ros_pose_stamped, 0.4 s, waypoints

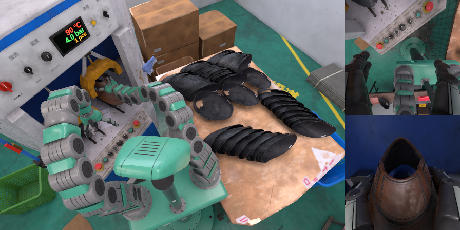R 816 199 1102, 83 56 -9, 56 -83 0, 109, tips 0 -63 148, 12 58 150, -12 67 148. L 362 218 1207, 0 0 -100, -7 -100 0, 126, tips 0 75 145, 12 -74 147, -12 -74 147. Camera -237 -35 2011, 54 -11 -83, -35 -93 -11
right_pose: {position: {x: 0.8158, y: 0.1988, z: 1.1017}, orientation: {x: -0.705, y: -0.216, z: -0.646, w: 0.197}}
right_gripper: {position: 0.1090}
right_thumb: {thumb_x: 0.0000, thumb_y: -0.0635, thumb_z: 0.1478}
right_index: {index_x: 0.0115, index_y: 0.0581, index_z: 0.1502}
right_middle: {middle_x: -0.0115, middle_y: 0.0672, middle_z: 0.1476}
left_pose: {position: {x: 0.3616, y: 0.2184, z: 1.2074}, orientation: {x: 0.999, y: -0.037, z: 0.001, w: 0.001}}
left_gripper: {position: 0.1261}
left_thumb: {thumb_x: 0.0000, thumb_y: 0.0751, thumb_z: 0.1454}
left_index: {index_x: 0.0115, index_y: -0.0741, index_z: 0.1465}
left_middle: {middle_x: -0.0115, middle_y: -0.0741, middle_z: 0.1465}

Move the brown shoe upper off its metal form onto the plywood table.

right_pose: {position: {x: 0.6861, y: 0.1095, z: 1.1083}, orientation: {x: -0.732, y: -0.227, z: -0.613, w: 0.192}}
right_gripper: {position: 0.0943}
right_thumb: {thumb_x: 0.0000, thumb_y: -0.0326, thumb_z: 0.1498}
right_index: {index_x: 0.0115, index_y: 0.0395, index_z: 0.1516}
right_middle: {middle_x: -0.0115, middle_y: 0.0362, middle_z: 0.1515}
left_pose: {position: {x: 0.3614, y: 0.2185, z: 1.2074}, orientation: {x: 0.999, y: -0.037, z: 0.001, w: 0.000}}
